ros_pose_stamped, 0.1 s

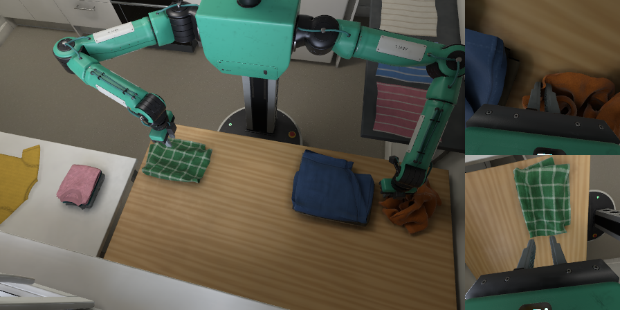R 456 -228 1030, 0 0 -100, -100 -1 0, 28. L 417 623 796, 1 0 -100, -18 98 0, 8. Base. Camera 896 216 1984, -40 -19 -90, -24 97 -9
right_pose: {position: {x: 0.4563, y: -0.2279, z: 1.0301}, orientation: {x: -0.710, y: 0.704, z: 0.001, w: 0.002}}
right_gripper: {position: 0.0282}
left_pose: {position: {x: 0.4169, y: 0.6231, z: 0.7962}, orientation: {x: -0.089, y: 0.996, z: 0.002, w: 0.004}}
left_gripper: {position: 0.0083}
base: {forward: 0.0000, left: 0.0000, turn_left: 0.000}

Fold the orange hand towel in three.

right_pose: {position: {x: 0.4566, y: -0.2275, z: 1.0300}, orientation: {x: -0.710, y: 0.704, z: 0.001, w: 0.002}}
left_pose: {position: {x: 0.4170, y: 0.6219, z: 0.7940}, orientation: {x: -0.088, y: 0.996, z: -0.001, w: 0.002}}
left_gripper: {position: 0.0088}
base: {forward: 0.0001, left: 0.0000, turn_left: 0.000}
